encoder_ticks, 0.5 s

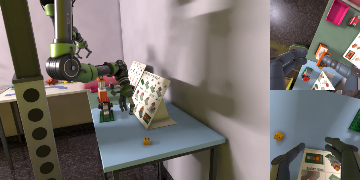R joints -26 -18 105 -36 -102 -69, 319 -169 122, 0 2 -100, -5 100 2, 52, tips 0 -35 145, 12 34 147, -12 34 147. L joints 66 13 112 36 -102 134, 325 611 363, 0 -1 -100, 100 7 0, 35, tips 0 26 129, 12 -26 131, -12 -26 131. Torso joints 830. Base. Camera -111 -1032 492, 47 84 -26, 86 -50 -6
1747,1846,3238,1641,889,1263,52,0,-35,145,12,34,147,-12,34,147,2797,2201,3328,2453,889,3569,35,0,26,129,12,-26,131,-12,-26,131,830,0,0,2048

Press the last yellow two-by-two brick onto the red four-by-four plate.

2114,1883,3121,1636,982,1267,52,0,-35,145,12,34,146,-12,34,147,2797,2201,3328,2452,889,3569,35,0,26,129,12,-25,130,-12,-25,130,830,0,0,2048
